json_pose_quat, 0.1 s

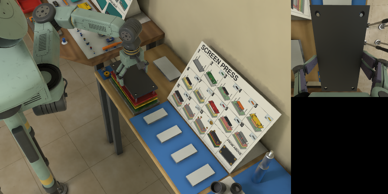R 587 46 95, 0 0 -100, -100 0 0, 110. Camera 154 -799 1099, 32 55 -77, 86 -51 -1
{"arm": {"position": [0.587, 0.046, 0.095], "rotation": [0.000, 0.707, -0.707, 0.000], "gripper": 0.110}}

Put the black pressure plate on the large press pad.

{"arm": {"position": [0.587, 0.046, 0.092], "gripper": 0.098}}
